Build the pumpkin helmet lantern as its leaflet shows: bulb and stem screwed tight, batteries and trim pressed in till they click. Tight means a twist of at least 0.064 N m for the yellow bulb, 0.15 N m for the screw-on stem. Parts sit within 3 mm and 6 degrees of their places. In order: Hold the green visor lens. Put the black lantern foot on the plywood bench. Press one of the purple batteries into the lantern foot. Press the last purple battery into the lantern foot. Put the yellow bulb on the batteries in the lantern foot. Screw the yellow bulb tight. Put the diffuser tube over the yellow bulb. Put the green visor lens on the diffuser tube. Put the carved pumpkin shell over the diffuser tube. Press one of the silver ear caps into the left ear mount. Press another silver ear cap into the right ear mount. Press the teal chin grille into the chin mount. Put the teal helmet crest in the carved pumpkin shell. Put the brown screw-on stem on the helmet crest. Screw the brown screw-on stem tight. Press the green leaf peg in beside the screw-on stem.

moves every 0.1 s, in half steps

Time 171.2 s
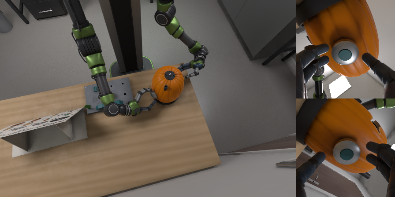C570 R501717332579500561457429556070t500456646i512543647m488543646e424665381 L551716369421500439553450431056t500537646i512464647m488464646e521675446

R460494467500502515500 L534468528
R463490468498506525500 L531444525
R469484475497510536500 L519424516
R469482485497514542500 L506428509
R466482490496518547500 L499448504
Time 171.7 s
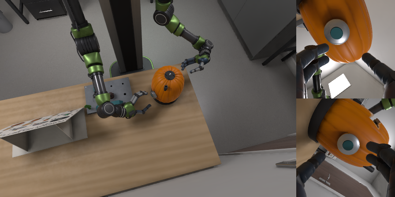C570 R495715326581516557474423559070t500456646i512543647m488543646e421666383 L555706372421501439553450431056t500537646i512464647m488464646e519675447

R459482494494522547500
R451486496494524547500
R444488498493526545500
R438492500493526545500
R432494501493528545500
